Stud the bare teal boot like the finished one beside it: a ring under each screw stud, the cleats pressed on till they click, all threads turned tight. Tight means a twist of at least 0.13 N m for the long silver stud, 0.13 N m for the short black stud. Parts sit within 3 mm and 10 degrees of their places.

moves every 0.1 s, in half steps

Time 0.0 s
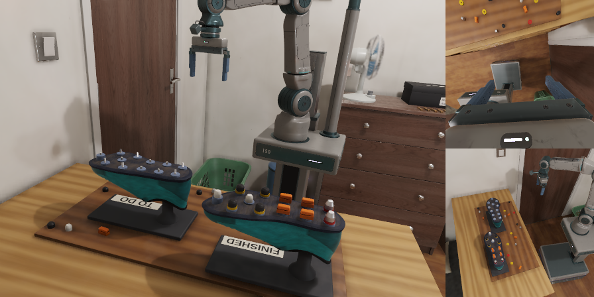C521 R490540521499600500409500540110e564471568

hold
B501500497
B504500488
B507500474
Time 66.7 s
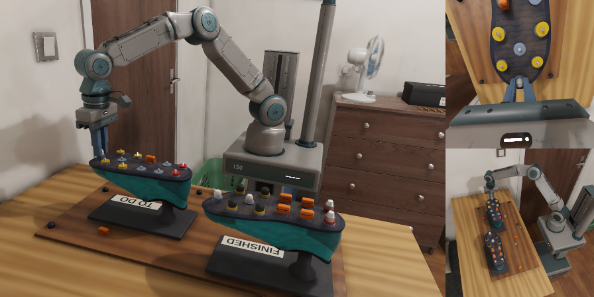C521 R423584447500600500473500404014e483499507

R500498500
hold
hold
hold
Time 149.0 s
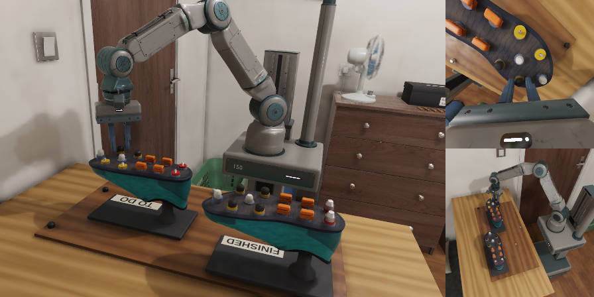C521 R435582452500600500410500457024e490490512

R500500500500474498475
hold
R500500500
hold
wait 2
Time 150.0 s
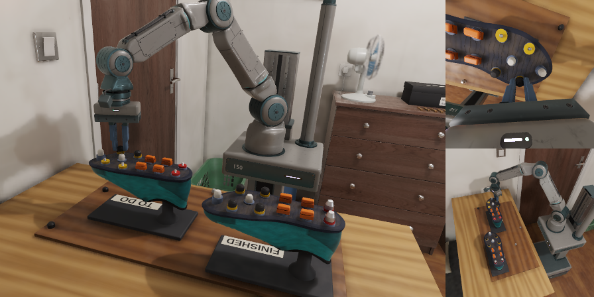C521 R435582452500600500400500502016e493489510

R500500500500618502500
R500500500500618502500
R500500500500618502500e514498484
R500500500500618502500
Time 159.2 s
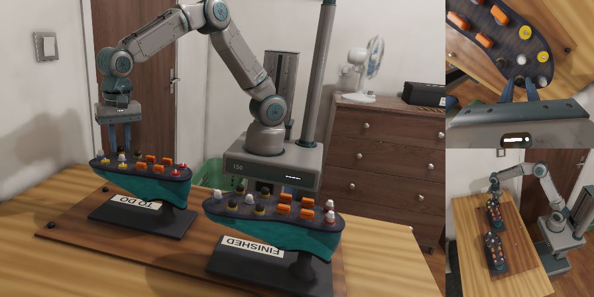C521 R435582452500600500420500440024e490491513

R500500500500380500500
R498500500498380500500e475512527
R500500500500380498500
R500500502500380498500
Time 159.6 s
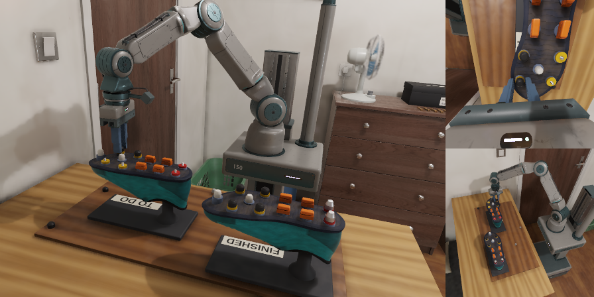C521 R435582452500600500498500400024e485493518

R500500500500384498500
R500500500500412500500
R500500500500446500476
R502500500500474500500
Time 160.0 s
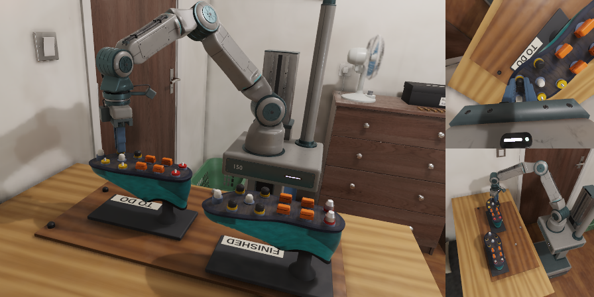C521 R435582452500600500552500414016e481495522

R500500500
hold
hold
hold
R500500500500550500500
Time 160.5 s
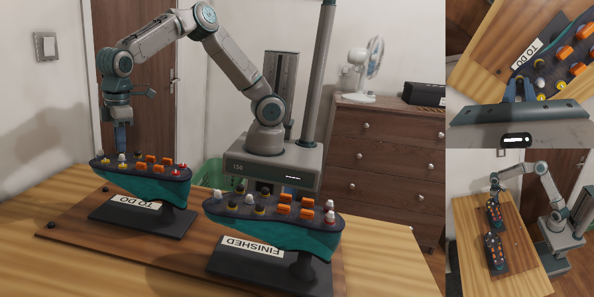C521 R435582452500600500549500413016e481495522

R500500500500600500500
R500500500500620502500
R500500500500620502500e522486479
R500500500500620502500
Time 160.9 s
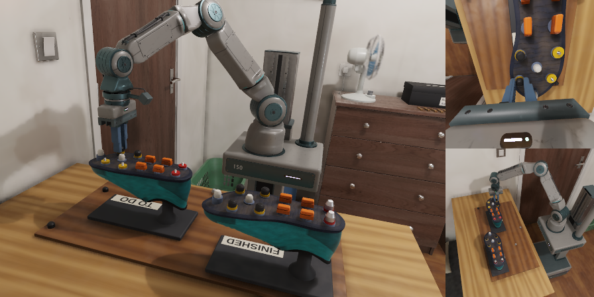C521 R435582452500600500464500407016e486493517

R500500500500620502500
R500500500500620502500
R500500500502620502500
R500500500502620502500
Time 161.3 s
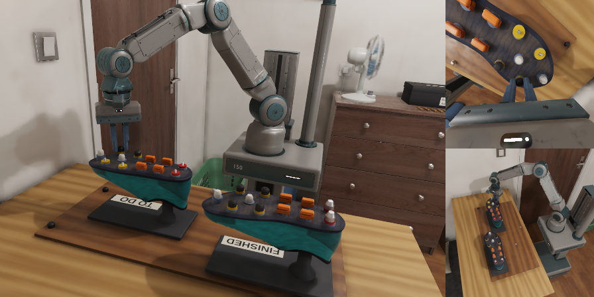C521 R435582452500600500405500470016e491490512

R500500500500620502500
R500500500500622502500
R500500500500622502500
R500500500500620502500e514496482
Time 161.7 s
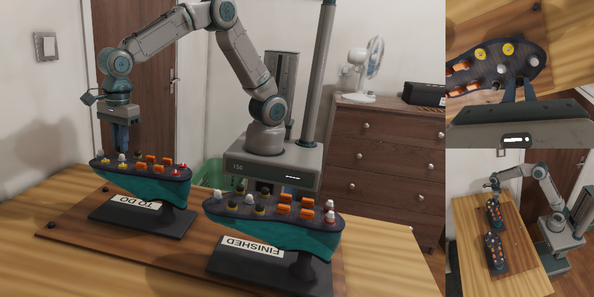C521 R435582452500600500417500556016e495489507

R500500500502620500500
R500500500502620500500
R500500500502620502500
R500500500502620502500
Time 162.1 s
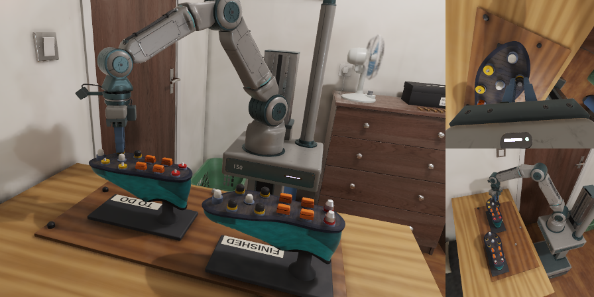C521 R435582452500600500492500600016e498488503

R500500500500620500500
R500500500500620500500
R500500500502620500500
R500500500502622500500
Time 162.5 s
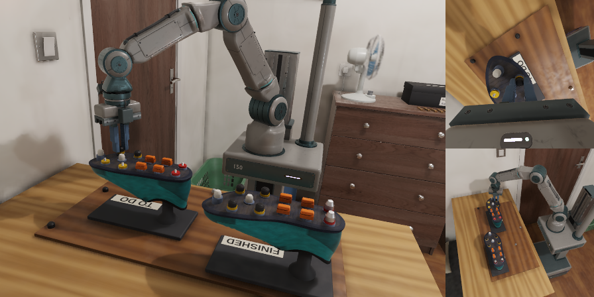C521 R435582452500600500573500568016e502489497

R500500500502622500500
R500500500502620500500
R500500500502614500500e512504482
R500500500502588500500
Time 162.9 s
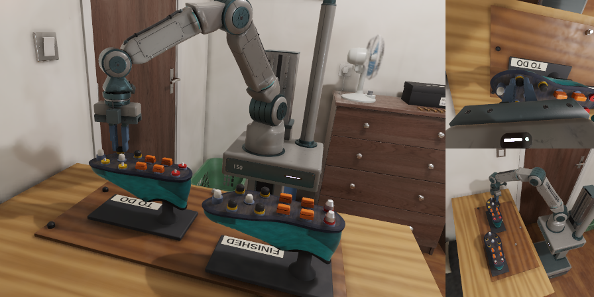C521 R435583452500600500599500490016e505489493

R500500500500548500510
R500500500500476500508
R500500502500414500500
R500500502500384500500
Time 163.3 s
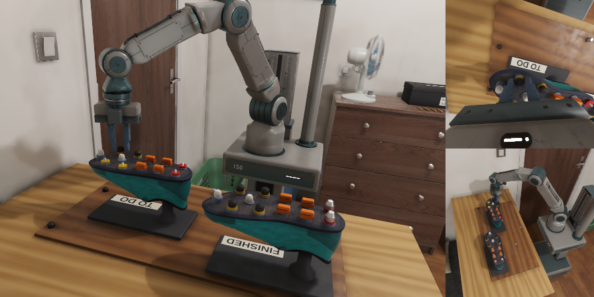C521 R435583452500600500598500519024e505489493

R500500500500380500500
R500500500500380500500
R500500500500380500500
R500500500500378500500
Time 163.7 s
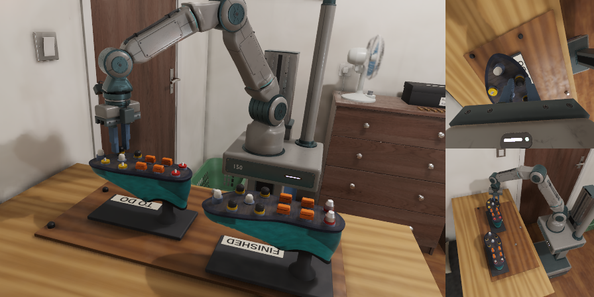C521 R435583452500600500546500589024e502488498

R500500500500378500500
R500500500500380498500e479500527
R500500500500380498500
R500500502500380500500
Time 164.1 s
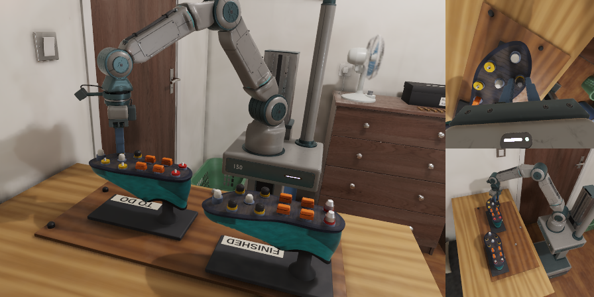C521 R435583452500600500459500591024e498488503

R500500500500380500500
R500498500500380500500
R500500500500380498500
R500500500500380498500
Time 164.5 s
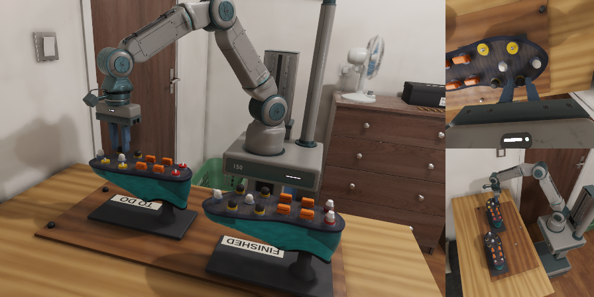C521 R435582452500600500403500525024e494489508

R500500500500380500500e477508527
R500500500500380500500
R500500500500380498500
R500500500500378498500
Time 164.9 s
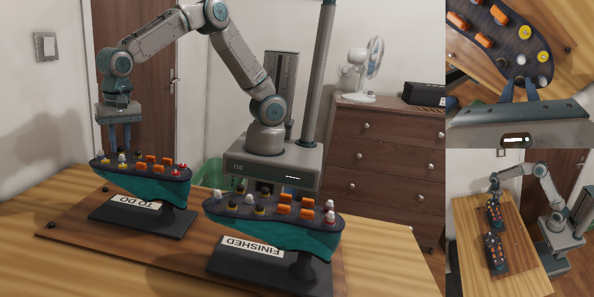C521 R435582452500600500420500440024e490491513

R500500500500378500500
R500500500498380500500
R500500500500380498500
R500500500500380498500
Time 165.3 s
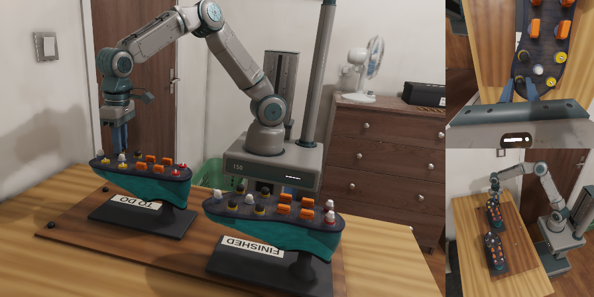C521 R435582452500600500498500400024e485493518

R500500500500386498500e473516528
R500500500500412500500
R500500500500444500476
R502500500500474500500
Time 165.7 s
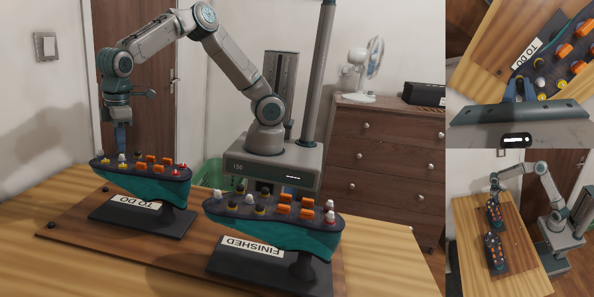C521 R435582452500600500552500415016e481495522

hold
hold
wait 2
R502500500500550500500
R502500500500598500500
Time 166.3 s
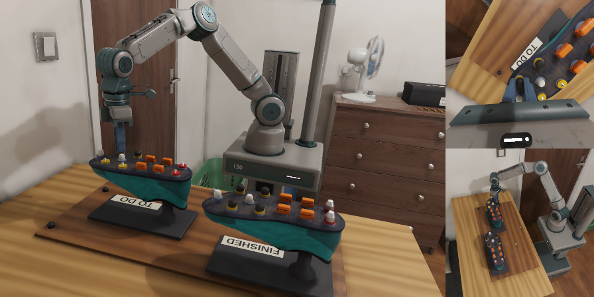C521 R435582452500600500541500409016e482495521

R502500500500618502500
R502500500500618502500
R502500500500618502500
R502500500500618500500
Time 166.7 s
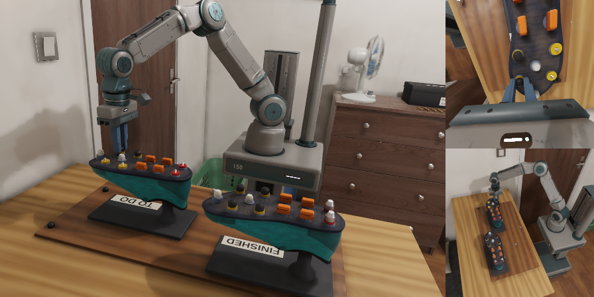C521 R435582452500600500457500410016e487492516

R502500500500620500500
R502500500500620500500e518494480
R500500500500618502500
R500500500502618502500
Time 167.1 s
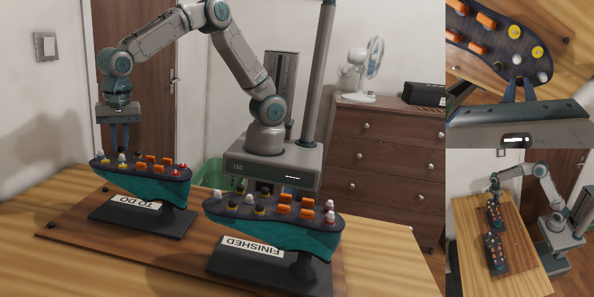C521 R435582452500600499406500467016e491490511

R500500500502618500500
R500500498500618500500
R500500498500618502500
R500500498500618502500
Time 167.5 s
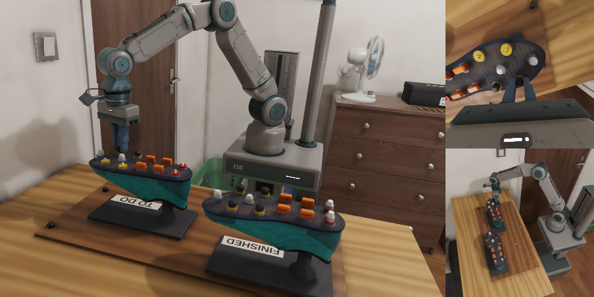C521 R435582452500600500420500560016e496489506

R500500500500618502500
R500500500500618502500
R500500500500618500500e512500482
R500500500500618500500
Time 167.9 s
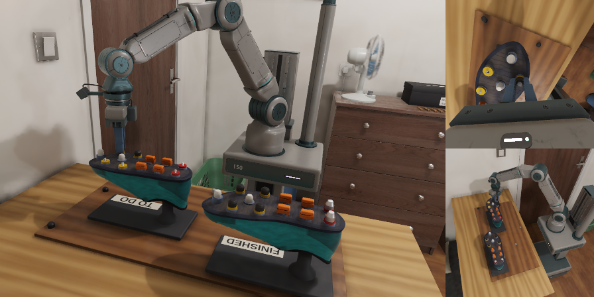C521 R435583452500600500485500599016e499488502

R500500500502618500500
R500500500502618500500
R500500500502618500500
R500500500502618500500
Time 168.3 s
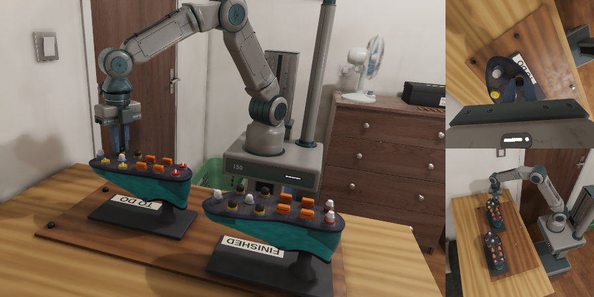C521 R435583452500600500574500567016e503489497

R500500500502618500500
R500500500500610500500
R500500500500570500500
R500500502500528500500
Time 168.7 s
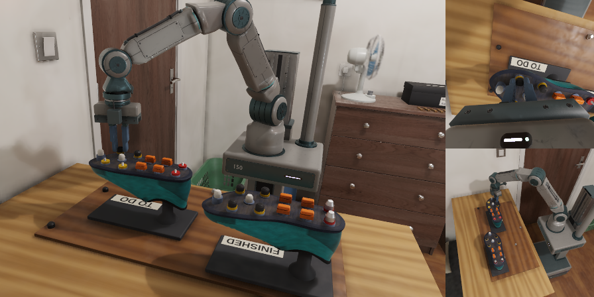C521 R435583452500600500600500504016e505489492

R500500502
hold
R500500502502510500500
R500500502502548500500
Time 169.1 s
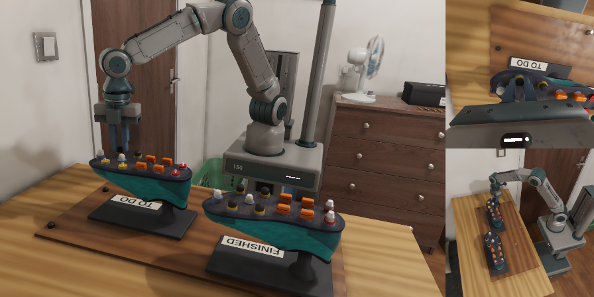C521 R435583452500600500600500497017e506490492

R500500502500584500500e507502489
R500500500500564500500
R500500500500526500500
hold
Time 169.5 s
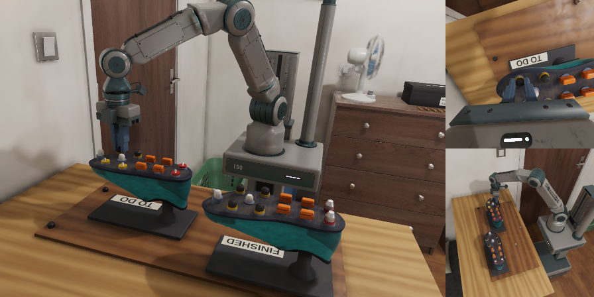C521 R435583452500600500591500458017e507490490

R500500500
R500500500500500500510
R500500500500500500508
hold
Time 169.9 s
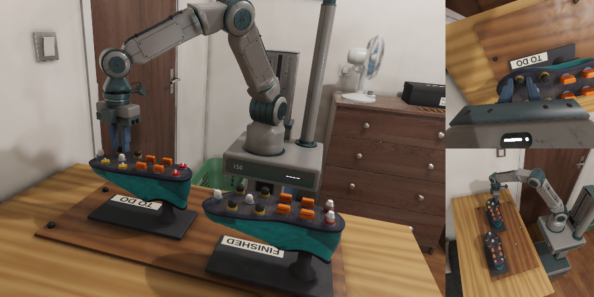C521 R435583452500600500591500458025e507490490

hold
hold
hold
R504480500500484500500
R512460499500464500500
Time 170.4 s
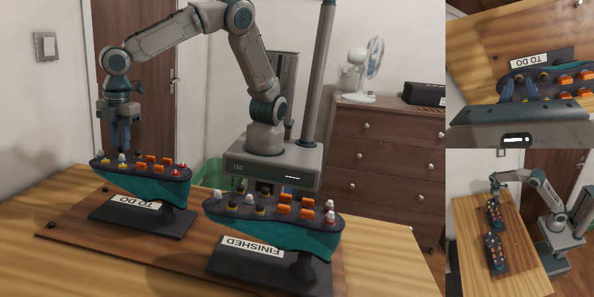C521 R435580452500600500594500465025e507489491

R532454500500448500500
R554462499500436500503
R580470498500424500500
R596478496500416500500
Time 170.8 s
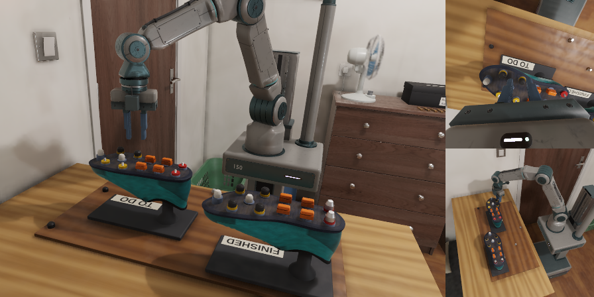C521 R449572452500600500599500515028e515482498

R610490494500410500500
R618502493500406498500
R622514493500402498500
R624524490500402498500
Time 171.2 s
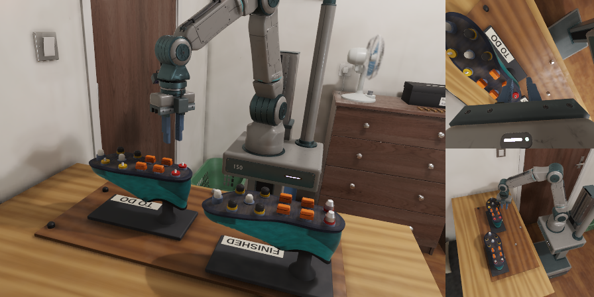C521 R471573451500600500571500570028e526475508

R621538487500402500500
R617550485500404500500
R611562484500404498500
R605570483502402498500
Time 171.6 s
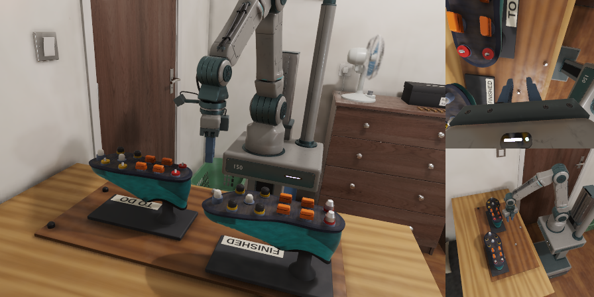C521 R499585447500600500497500600028e532473511

R598576482500402500500
R593580482500404500500
R583582486500408498500
R575582485500410498500
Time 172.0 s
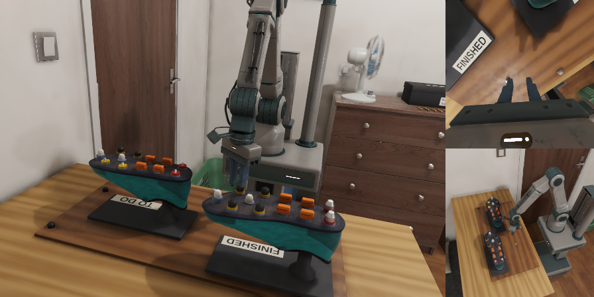C521 R517600444500600500438500579028e532476502

R565576486500418500500e481528442
R555568489500428500500e483528446
R541556493500442498500
R532544494500454500500
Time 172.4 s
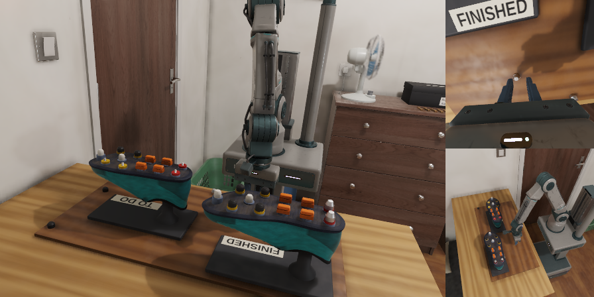C521 R530617442500600500405500531028e529482490

R518524496500474500500
R506508499
hold
hold
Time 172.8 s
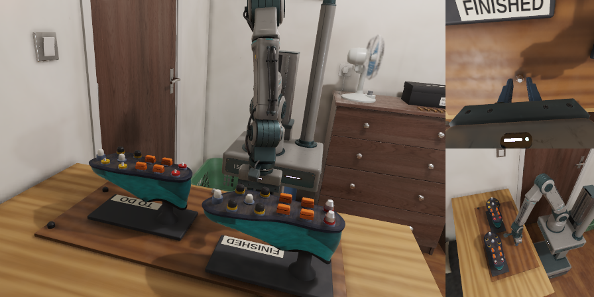C521 R532619442500600500403500524028e529484487

R500518500
R498534500
R498528500
R498512500
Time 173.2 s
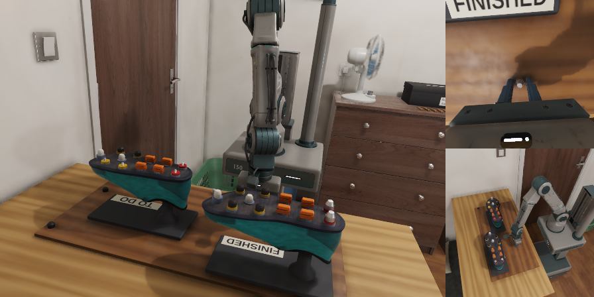C521 R531624442500600500403500524028e528487483

hold
hold
R500500500500500500472
hold
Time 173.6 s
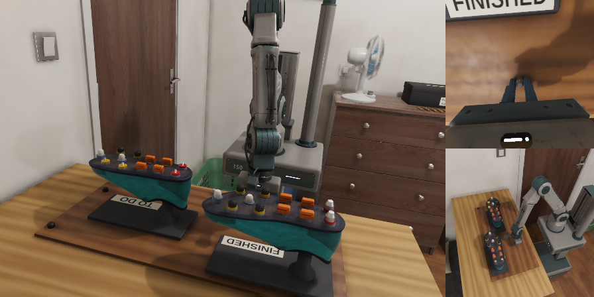C521 R531624442500600500403500524017e528487483

hold
hold
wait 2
R496480499500482500500
R490458499500462500500
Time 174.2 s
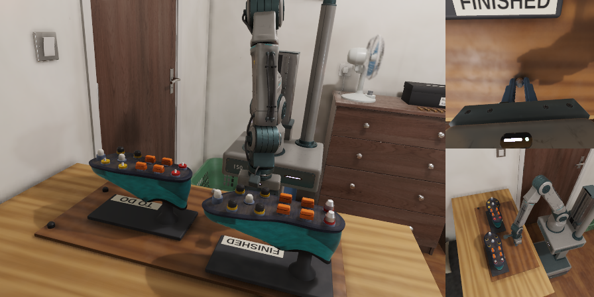C521 R531622441500600500402500519017e528486484

R476438499500444500500
R461426497500430500500
R445416493502418498500
R435410492502410498500
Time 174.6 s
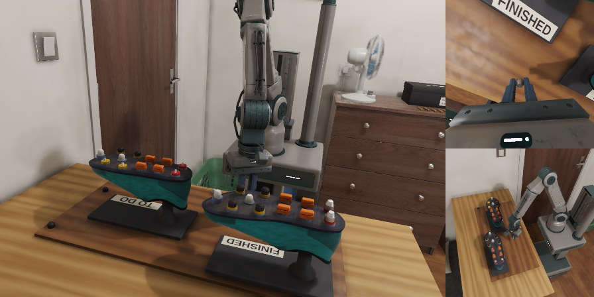C521 R521604440500600500408500462017e522480497

R426406491502404500500
R422406492500402500500
R418412490500402500500
R416418490500402500500
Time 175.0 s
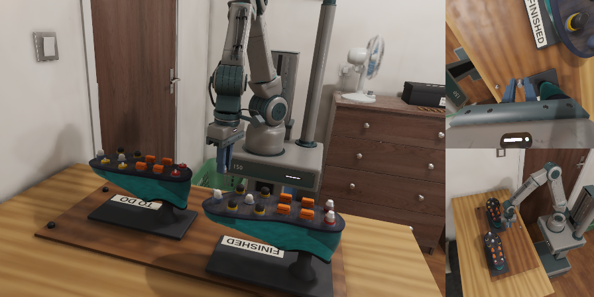C521 R504585438499600500456500410017e518477510

R418428490502402500500e463504527
R420440490502404498500
R424460489500410498500
R432478490500420498500
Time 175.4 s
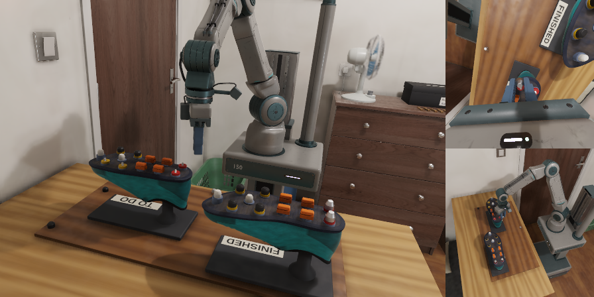C521 R487573436500600500523500403017e509479514

R445496493500434500500
R457508493500448500500
R477510495500470500500
hold
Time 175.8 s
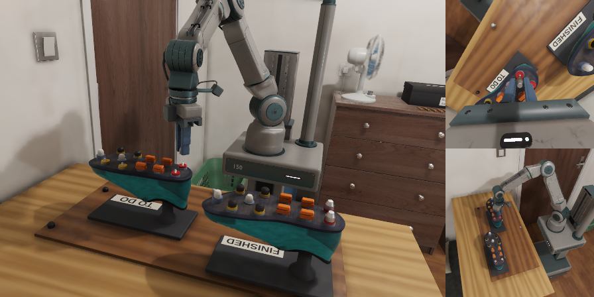C521 R480574435500600500552500414017e501483514

R500500500
hold
hold
hold
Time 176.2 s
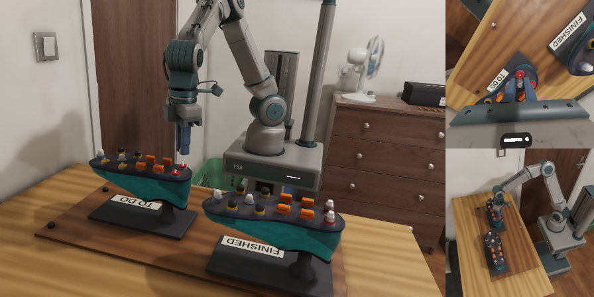C521 R480574435500600500552500415017e501483514

R500514498
R500528498
R500530500
R500524502
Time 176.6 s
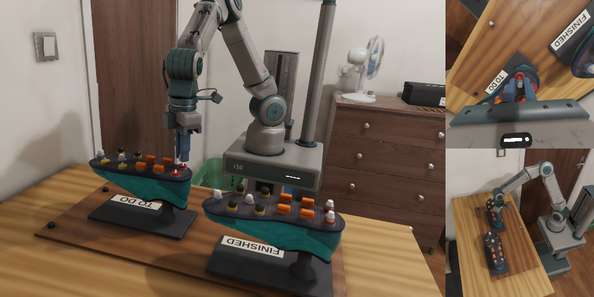C521 R480579435500600500552500415017e500484513

R502516500
R500510498
R500508500
R500508500
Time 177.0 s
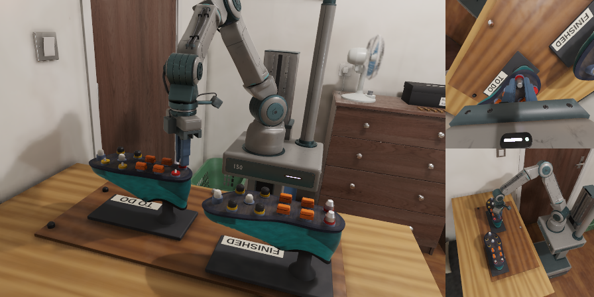C521 R480581435500600500552500415017e499485512

R500506500
hold
hold
R500504500500550500500
R500504500500600500500
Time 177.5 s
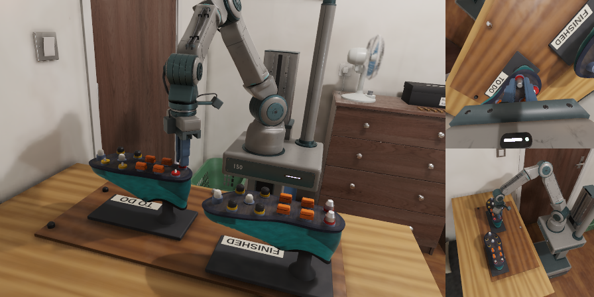C521 R480582435500600500540500408017e500484512

R500504500500618502500
R500504500500620502500
R500504500500622502500
R500504500500622500500
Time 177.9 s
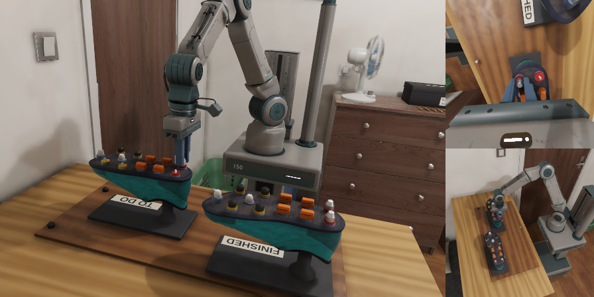C521 R480582435500600500454500411017e507482508

R500504500500622500500
R500502500500624502500
R500502500500624502500e519496490
R500502500500622502500
